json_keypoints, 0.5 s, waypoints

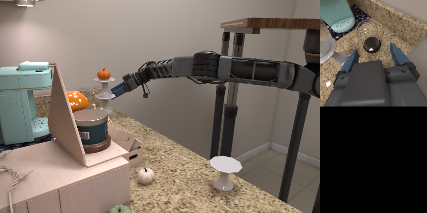R 109 -822 116, 21 -84 -50, -97 -24 -1, 94. Camera 1210 -466 420, -95 -11 -31, -12 99 2
{"arm": {"points": [83.8, -721.0, 175.9, 164.4, -808.4, 116.6, 53.7, -835.6, 115.9]}}

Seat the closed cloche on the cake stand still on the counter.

{"arm": {"points": [118.0, -811.1, 147.8, 200.9, -898.0, 91.1, 90.8, -927.6, 90.1]}}
